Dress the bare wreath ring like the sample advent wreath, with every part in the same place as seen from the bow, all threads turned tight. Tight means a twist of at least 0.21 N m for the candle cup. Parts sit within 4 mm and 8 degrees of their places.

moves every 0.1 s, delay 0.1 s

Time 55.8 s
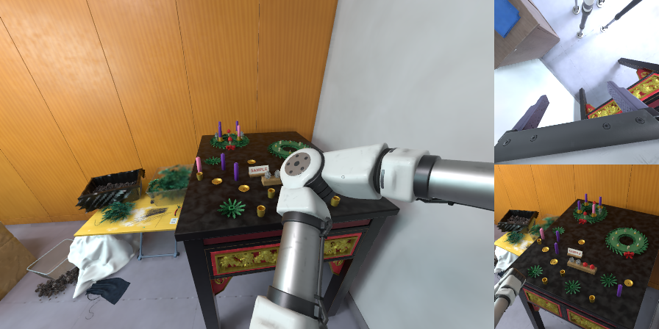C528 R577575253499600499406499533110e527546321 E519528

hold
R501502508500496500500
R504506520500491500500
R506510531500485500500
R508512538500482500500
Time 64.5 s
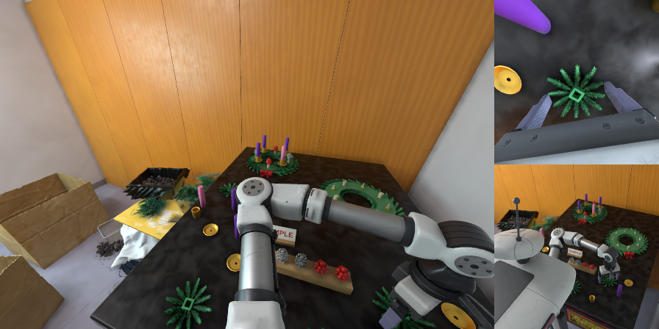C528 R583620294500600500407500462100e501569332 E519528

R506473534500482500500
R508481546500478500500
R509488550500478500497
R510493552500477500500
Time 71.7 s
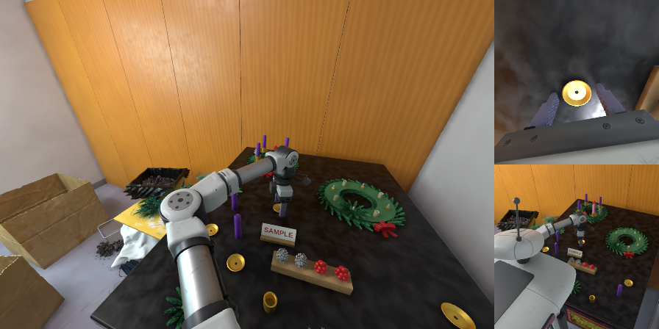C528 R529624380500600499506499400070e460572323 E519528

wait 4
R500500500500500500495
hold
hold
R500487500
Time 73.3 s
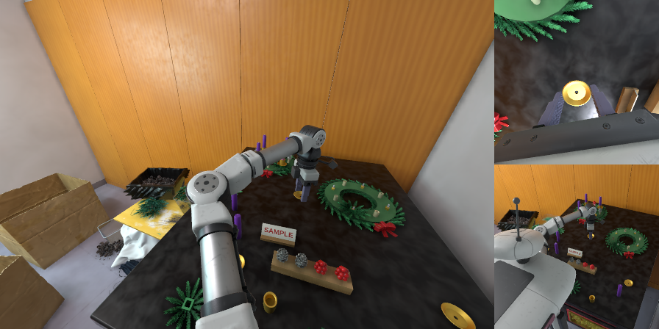C528 R550606378500600499506499400051e477562328 E519528

R556500493
R556500493
R556500494
R555502494
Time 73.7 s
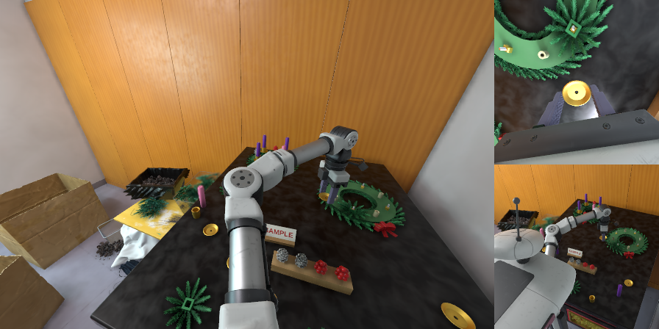C528 R574606375499600499506499400051e497562331 E519528

R552504494
R541508495
R528511497
R514508499
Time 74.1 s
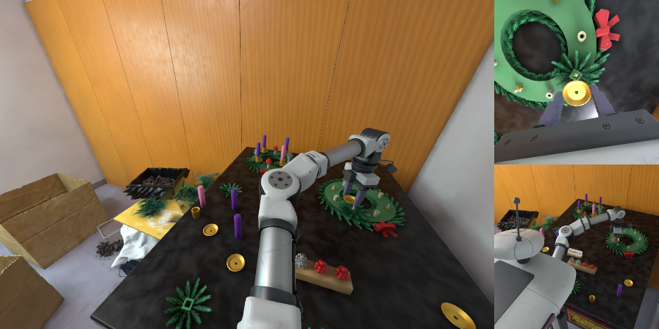C528 R595608372499600499506499400051e518564330 E519528

hold
hold
hold
hold
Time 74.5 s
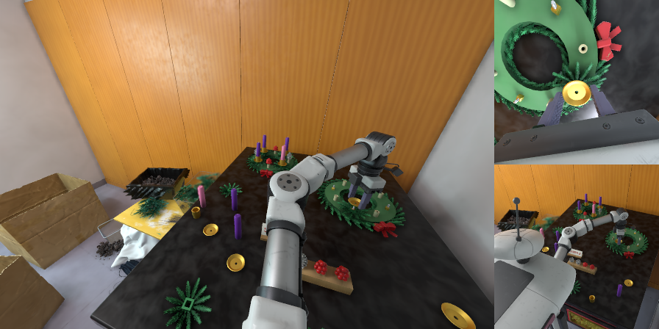C528 R598609372500600500506500400051e520564330 E519528

R500506500
R499510500
R499512500
R500510500
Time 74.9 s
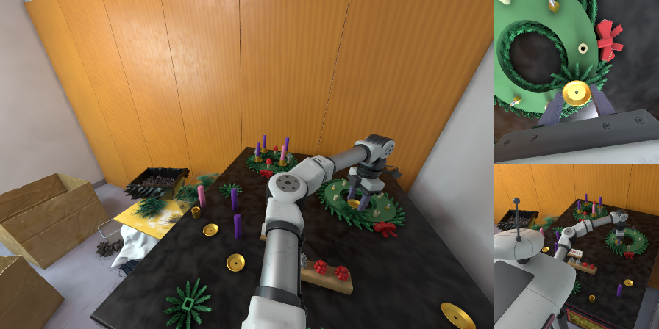C528 R598612372500600499506499400051e519565330 E519528

R500509500
R500508500
hold
R500502500
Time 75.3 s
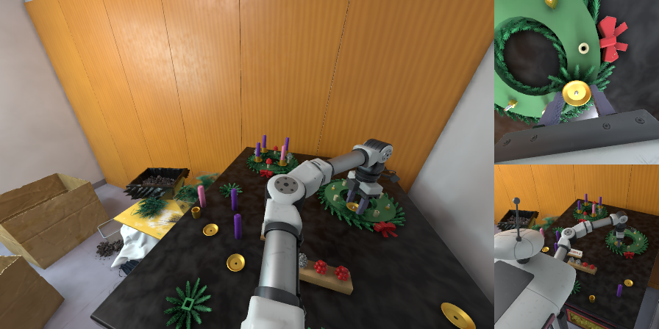C528 R598616372500600499506499400051e518567330 E519528

hold
hold
R500501500500500500510
hold
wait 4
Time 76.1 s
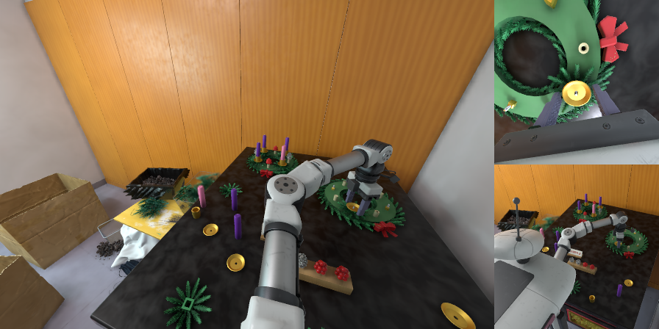C528 R598616372500600500506500400061e518567331 E519528

hold
hold
R500487500
R498472500
R493457500
